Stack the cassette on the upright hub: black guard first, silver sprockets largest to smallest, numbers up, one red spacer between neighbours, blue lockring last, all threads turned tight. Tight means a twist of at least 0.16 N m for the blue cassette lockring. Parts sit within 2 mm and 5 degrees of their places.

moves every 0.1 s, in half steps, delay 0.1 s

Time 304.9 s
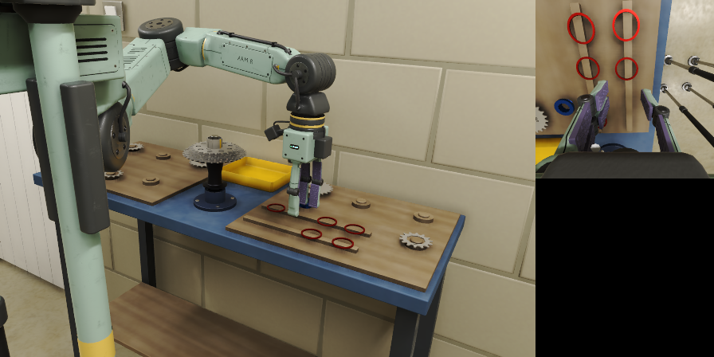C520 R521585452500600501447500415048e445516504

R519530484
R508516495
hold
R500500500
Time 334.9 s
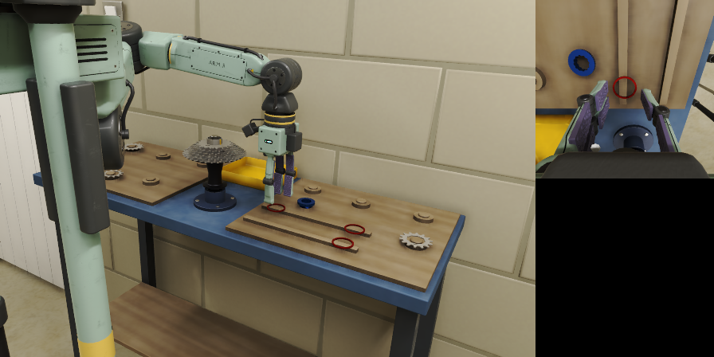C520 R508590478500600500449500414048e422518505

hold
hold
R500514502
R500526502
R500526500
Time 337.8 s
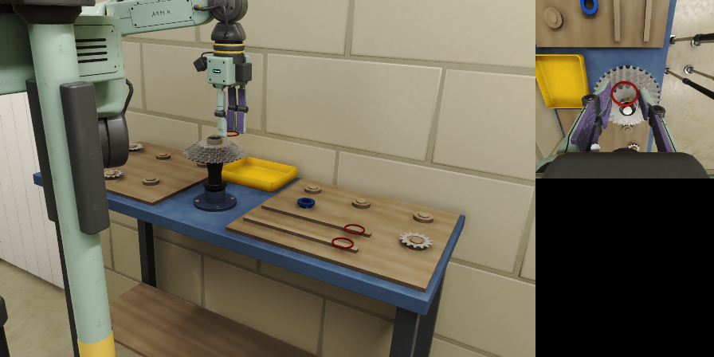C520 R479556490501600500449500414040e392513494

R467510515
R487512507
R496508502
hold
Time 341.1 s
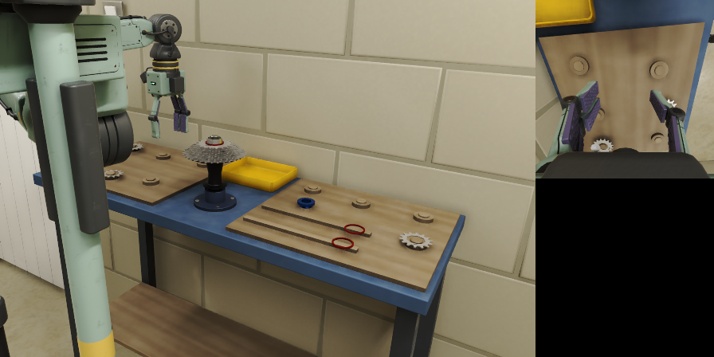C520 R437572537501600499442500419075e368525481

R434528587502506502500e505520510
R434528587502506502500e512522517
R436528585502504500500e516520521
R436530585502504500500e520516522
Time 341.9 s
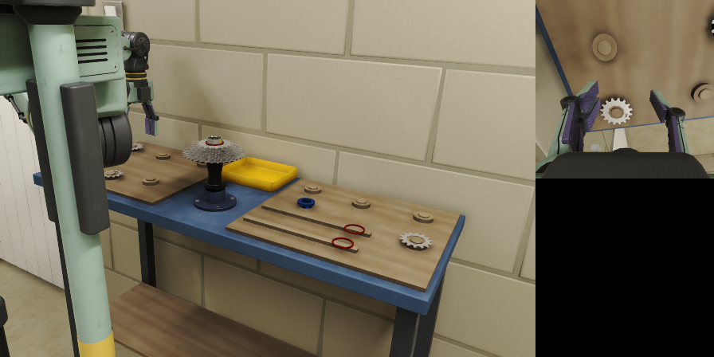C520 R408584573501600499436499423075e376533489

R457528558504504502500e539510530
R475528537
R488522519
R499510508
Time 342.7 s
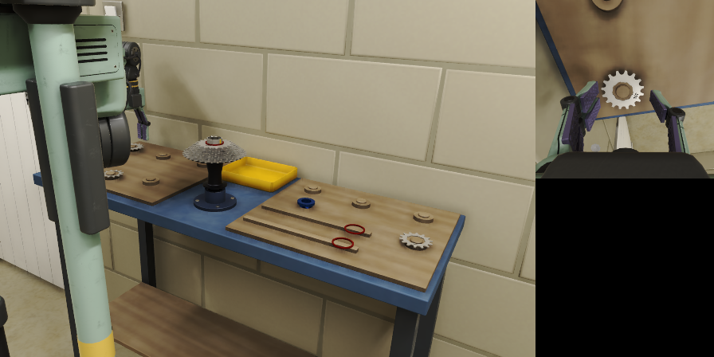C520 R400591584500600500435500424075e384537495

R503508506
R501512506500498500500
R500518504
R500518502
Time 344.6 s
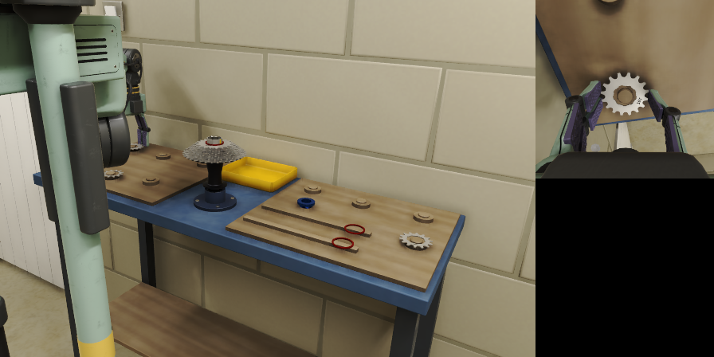C520 R400595585500600500435500424067e385539496

R500486500
R504470496
R514458481500496500500
R528452461500492500500
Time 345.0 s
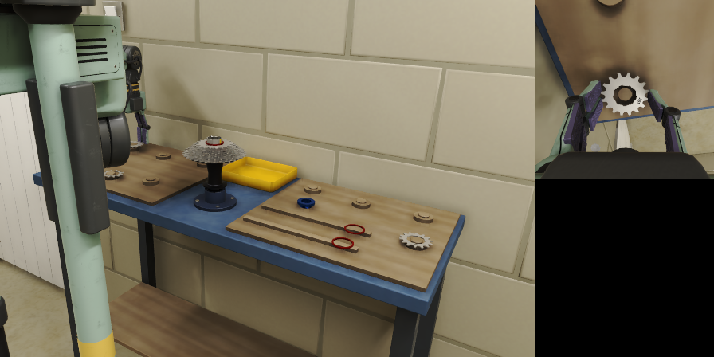C520 R400592585500600500435500424067e385538496

R546454439500490500500e457474470
R561458424498488498500e454474462
R566464415498486498500e458476464
R566464413498486498500e467478469
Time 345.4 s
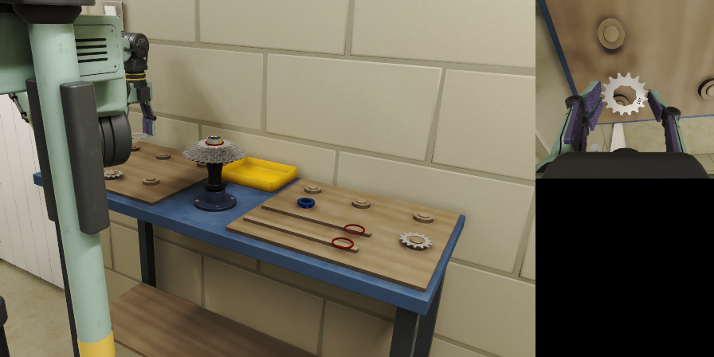C520 R409583574500600501441501419067e376533489

R564466415498488498500e476482476
R566464415496488498500e484480481
R566466415496486498500e488476483
R566466415498486500500
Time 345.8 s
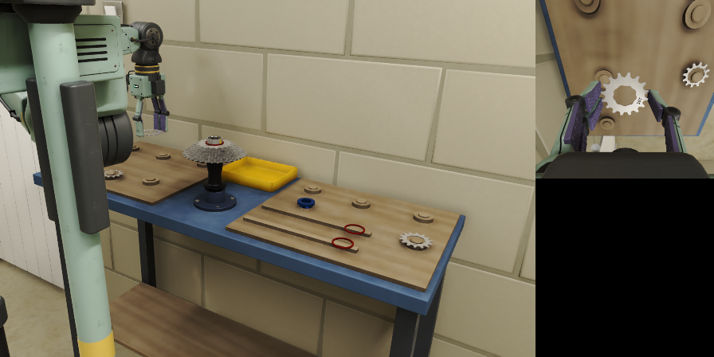C520 R424575555500600501449501414067e370528483

R568464413498486500500
R568464413498486498500e501472492
R568464415498486498500e505466493
R566464415498488498500e510470499
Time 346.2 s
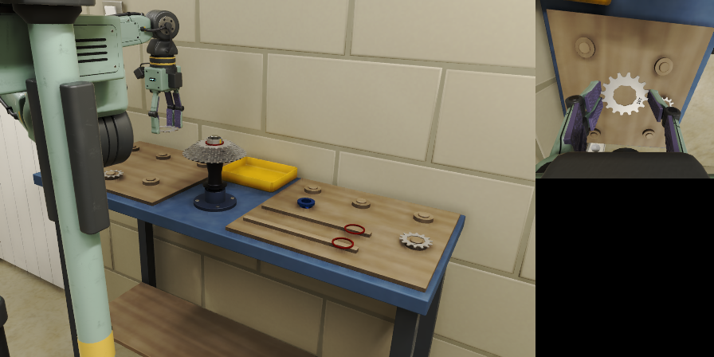C520 R438568537499600501458501409067e369523480

R568464415498488498500e514470503
R566468415498486498500e520466504
R570472413498486500500e525462506
R570476413498486500500e531462509
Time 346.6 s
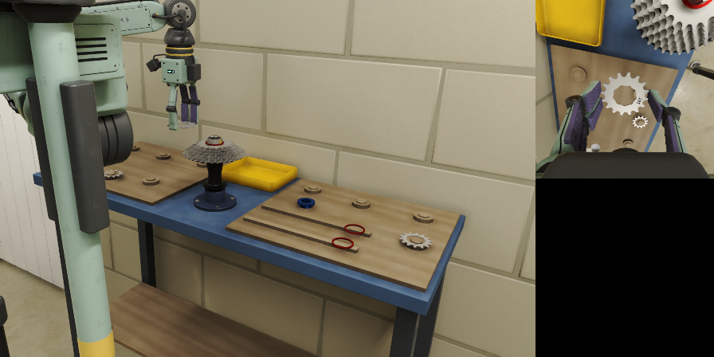C520 R452561519500600501467501405067e372515480

R572484411498486498500e533464511
R568492413498488498500e536484523
R557500426498490498500e537506533
R545504445498490498500e531508527
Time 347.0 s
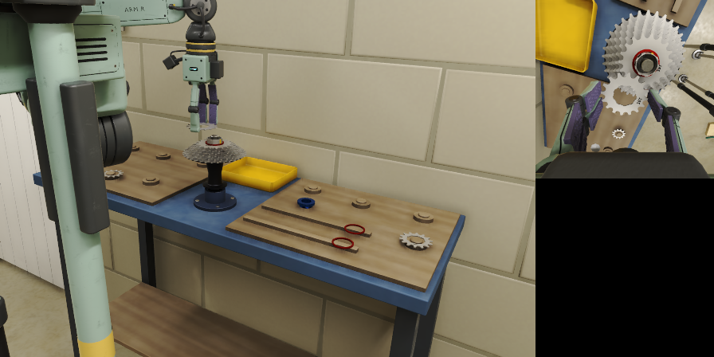C520 R466557501499600501477501403067e379508483

R527508467e519502514
R513510485e509500505
hold
hold
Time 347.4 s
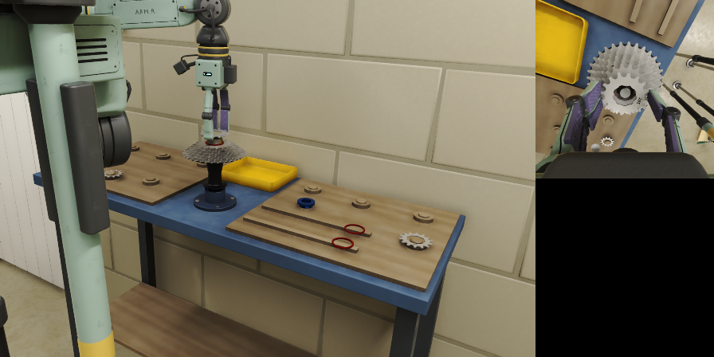C520 R473559493500600500481500402067e383509487

R500500500
hold
hold
R500506500
R500510502
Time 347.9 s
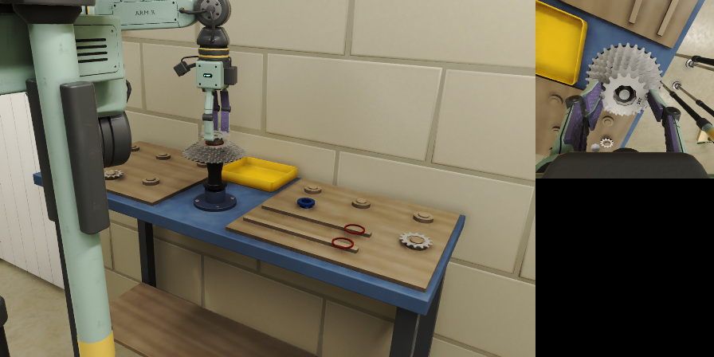C520 R473559493500600500481500402067e383509487

R500512502
R500510500500498500500
R500506500
R500502500
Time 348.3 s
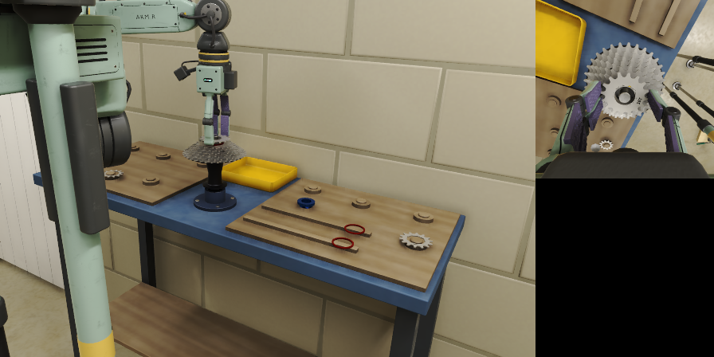C520 R473562493500600500482500402067e383510487

hold
hold
R500506500
R500512500500500500510
R500510500500500500509
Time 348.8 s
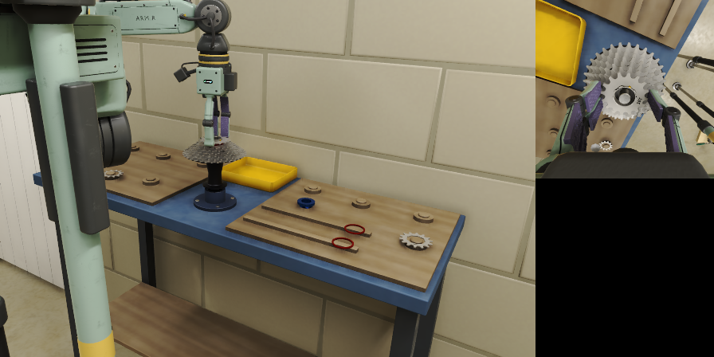C520 R473563493500600500482500402067e383511487

hold
hold
R500496500
R506480497
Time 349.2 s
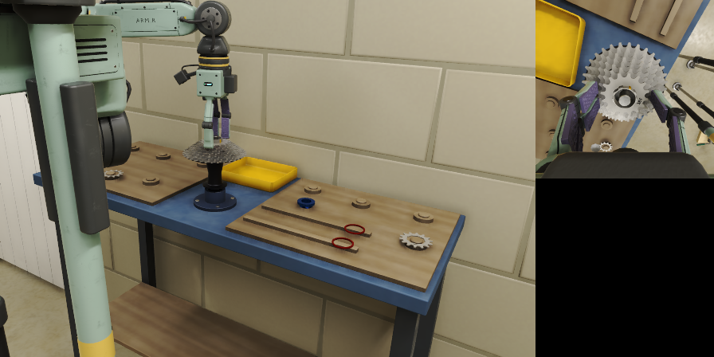C520 R473563493500600500482500402076e383511488

R517466490500502500471
R544472478500506500500e549492525
R571488463500510500500e575504545
R586508455500512500500e591500545
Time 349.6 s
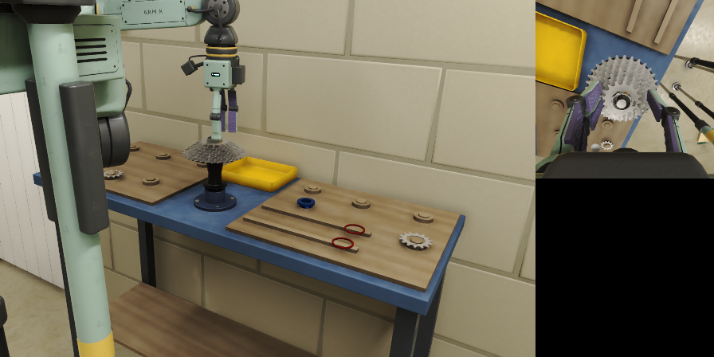C520 R479558490500600500479500402062e388509490

R588520453500512500500e594492535
R588530453500512500500e598512539
R584536456500510498500e600534541
R586542455500512498500e602528532
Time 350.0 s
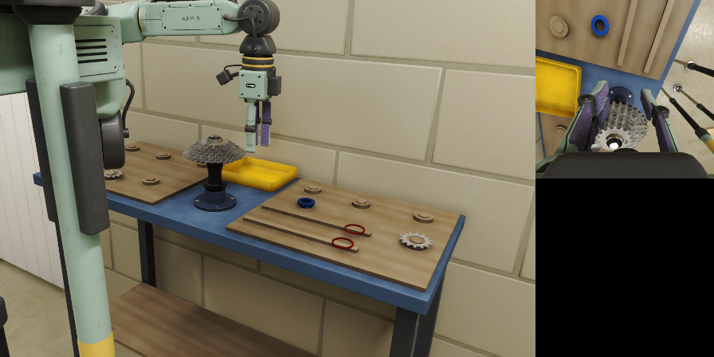C520 R498563480499600500471500404047e408510499

R582542456500512498500e596512517
R584542454500512498500e597508509
R584540458500512498500
R582540458500512498500
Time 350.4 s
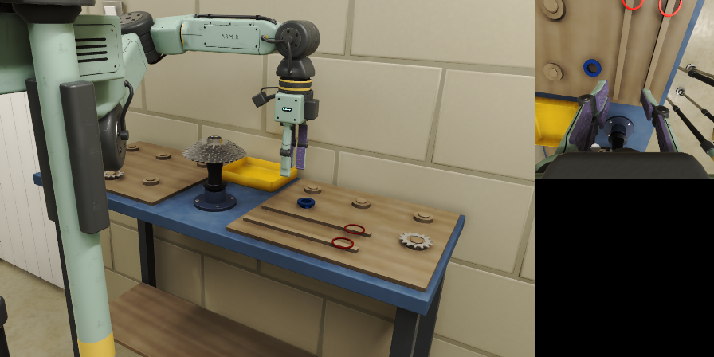C520 R516572470499600500462500407047e430514504

R584542456500510498500e598516493
R584542456500510498500e595516487
R582540458500512498500e593518481
R575540461500512498500
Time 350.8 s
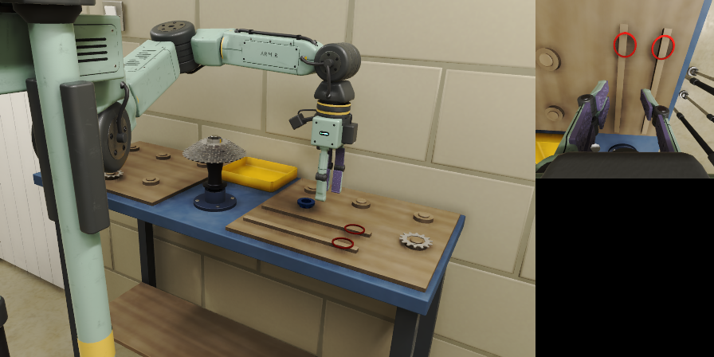C520 R534581461499600500455499411047e452517503

R563538468502510498500
R544534478502508498500
R525528490
R510516497
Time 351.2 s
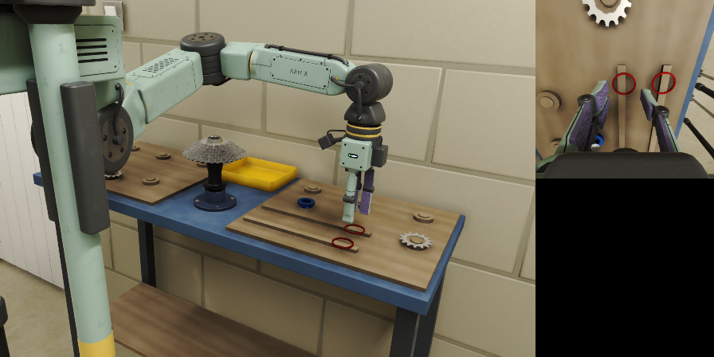C520 R546589455499600500449500414047e467522499

hold
hold
R500514500
R500528500e500508502
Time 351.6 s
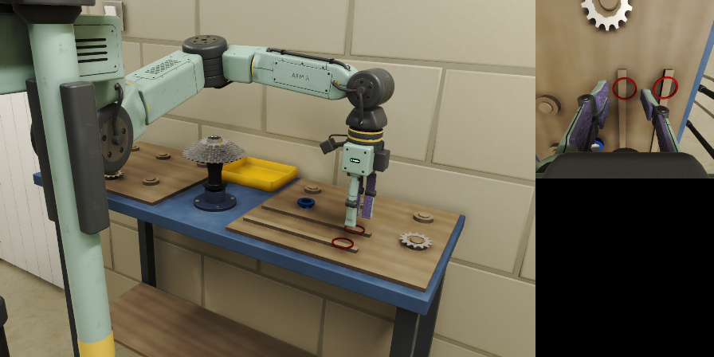C520 R547590455500600500449500414047e468524499

R500526500
R500516500
hold
hold
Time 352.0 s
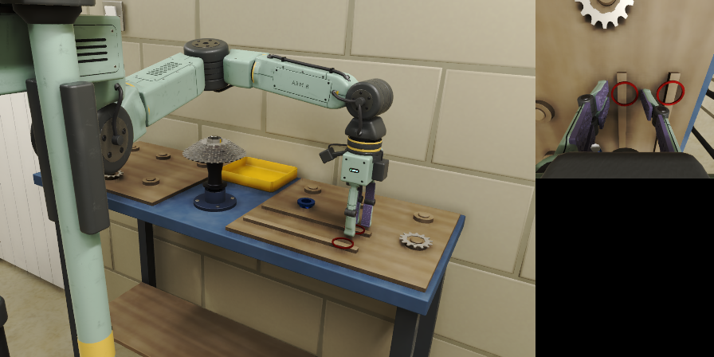C520 R547595455500600500449500414047e469525499

hold
R500500500500500500488
hold
hold
hold
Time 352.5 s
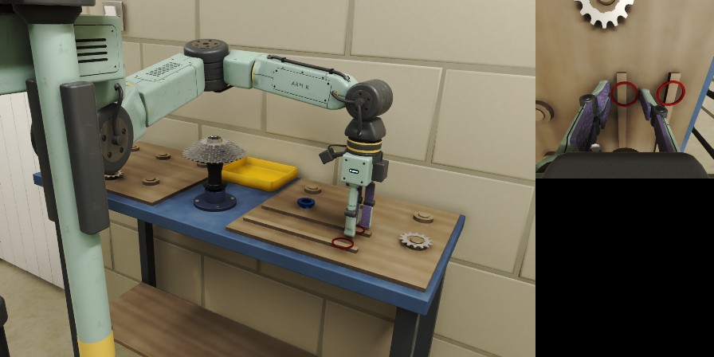C520 R547595455500600500449500414041e469526499

hold
hold
R500492500
R500480500
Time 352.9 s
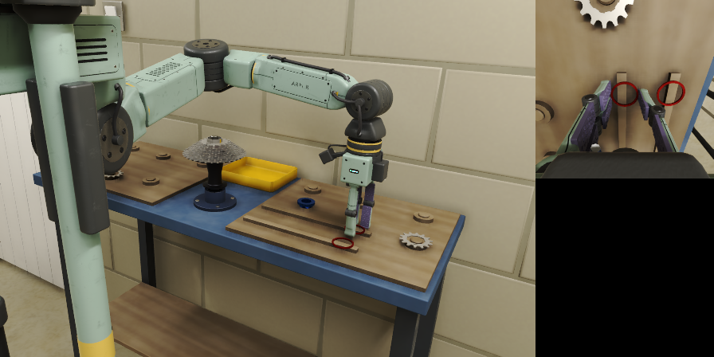C520 R547595455500600500449500414040e469526499

R490466505
R475454512
R454448525e449470513
R435450536e426468519
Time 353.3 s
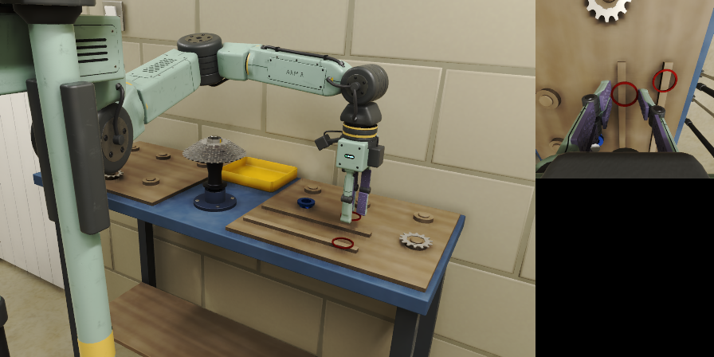C520 R543587456500600501449501414040e466523500

R422452542e410474521
R416454544e403478517
R418458544e405484513
R418458542e408486507
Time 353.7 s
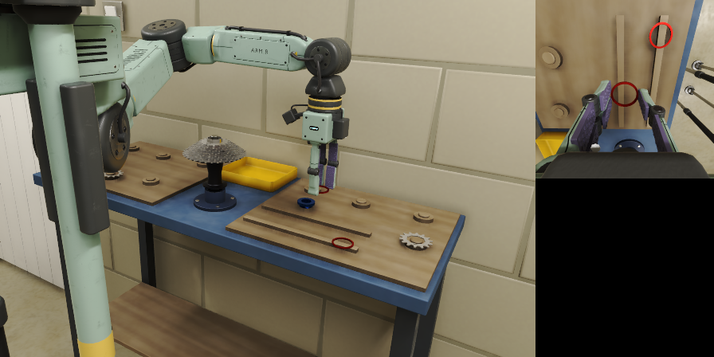C520 R527577465501600501449501414040e447517503

R416456544e404490503
R416456546e401496499
R416456544e405498493
R418458542e407500489
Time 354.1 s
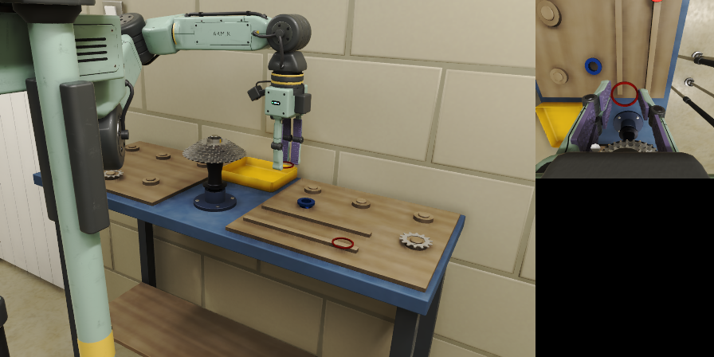C520 R509567474501600501449501414040e426515504

R416458544e408504485
R414460546e410506481
R412468547e409512477
R414480546e413510470
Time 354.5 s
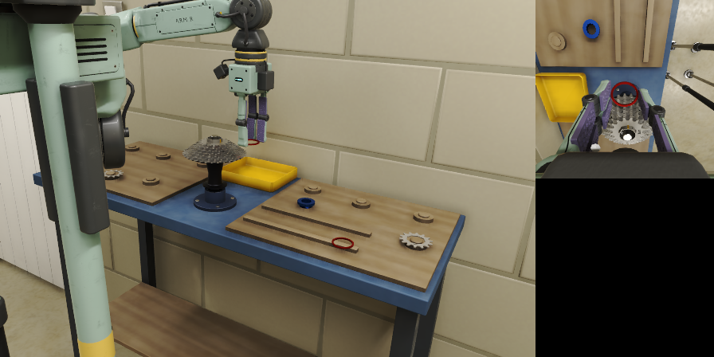C520 R490558484501600501449501414040e405516500

R420490544e414492458
R433498537e428488459
R454504523
R479510512
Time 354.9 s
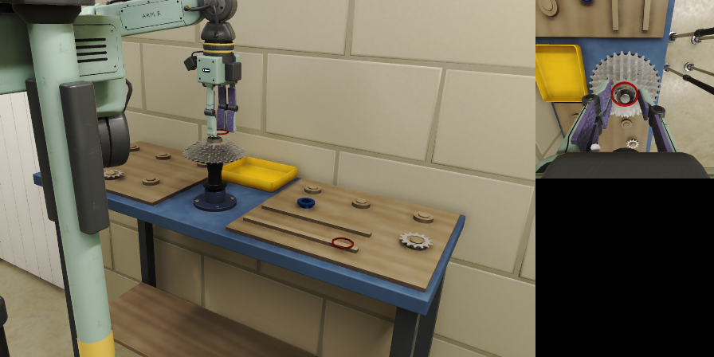C520 R475557492500600500449500414040e388516492

R492510505
hold
R500502500
hold
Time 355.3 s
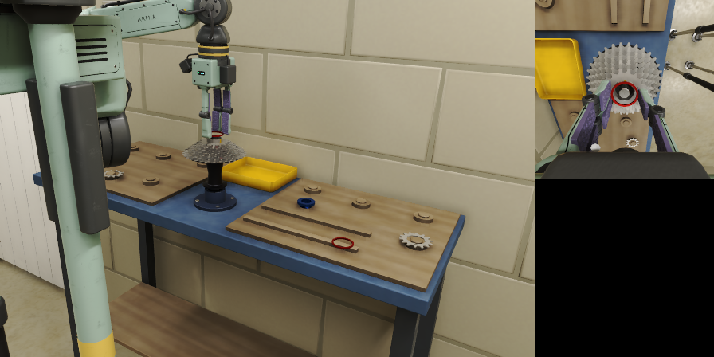C520 R473558493500600500449500414040e385517491

hold
hold
R500504500
R500510500
R500516500
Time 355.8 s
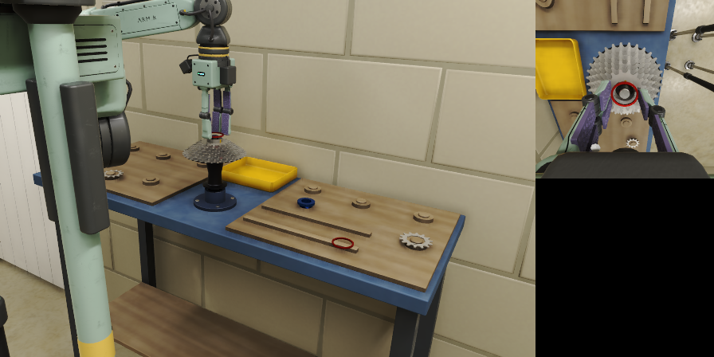C520 R473559493500600500449500414040e385518491

R500518500
hold
hold
hold
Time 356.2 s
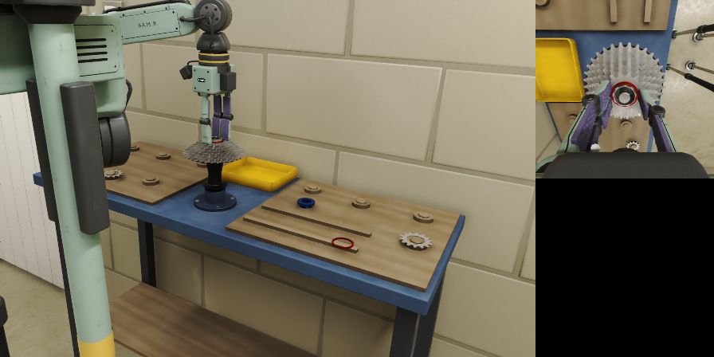C520 R473562493500600500449500414040e385519492

R500500500500500500510
R500500500500500500509
hold
hold
R506494497500500500519
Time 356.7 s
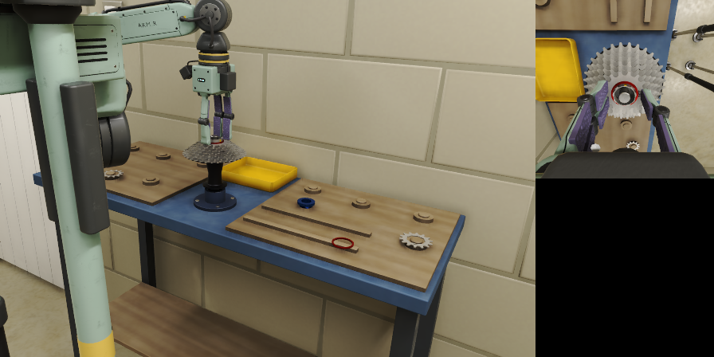C520 R473562493500600500449500414049e385519492

R515480492
R536482482500498500500e535474511
R563500470e558472522
R583518460500496500500e577474529
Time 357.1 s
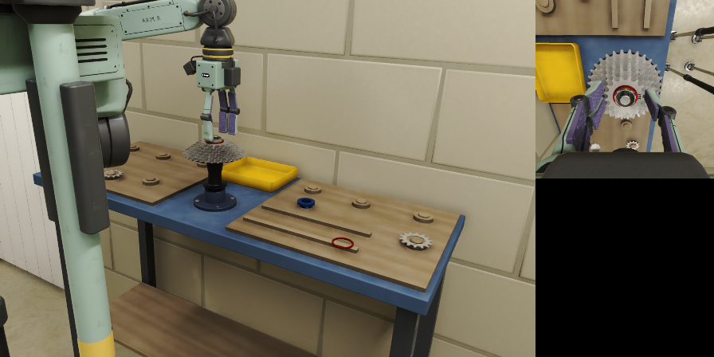C520 R477559491500600500449500414064e388516493

R592526457e591478529
R592528457500496498500e595486527
R592528455500494498500
R592528455500494498500e607518528
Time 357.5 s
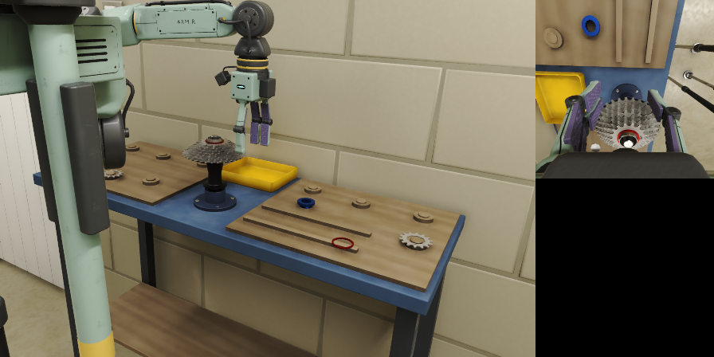C520 R496564482499600500451500413068e408512499

R594528455500494498500e611526523
R592528455e607512510
R594528453500496498500
R592526455500494498500
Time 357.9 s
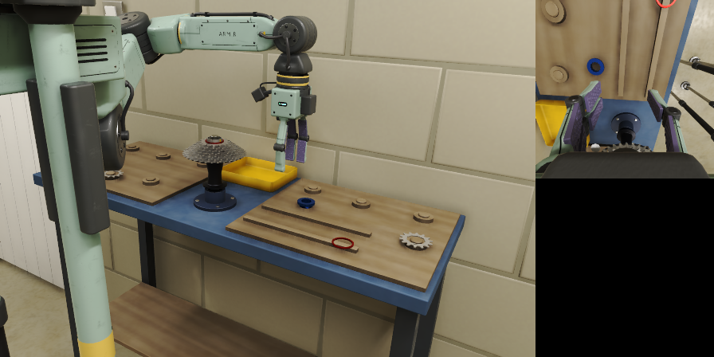C520 R516570473499600500455500411068e431514504

R594528455e603506486
R594530455500496498500e603508480
R590528457500494498500e596508475
R592528457500494498500e597512468
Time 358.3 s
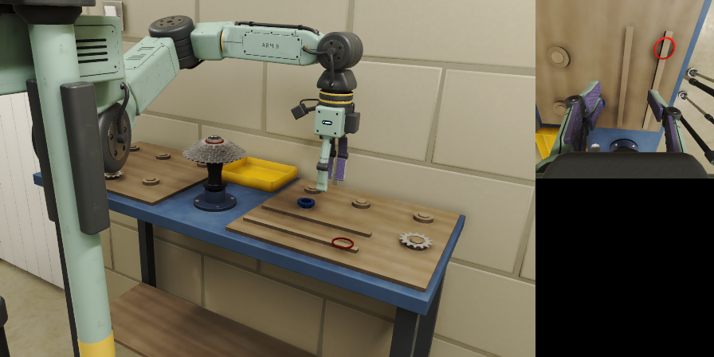C520 R536576463499600500458500409068e454515501

R594528455500496498500e595518465
R592528455500496498500e590518459
R592528455502494498500
R586526459
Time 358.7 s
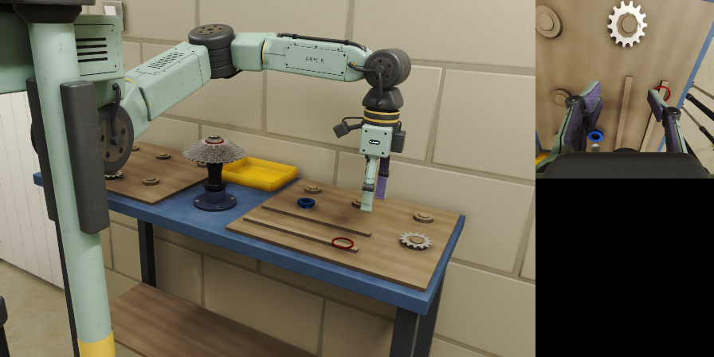C520 R556582453499600500461499408068e475519494

R579526464500496498500
R562528472e551520463
R538530482
R519522492
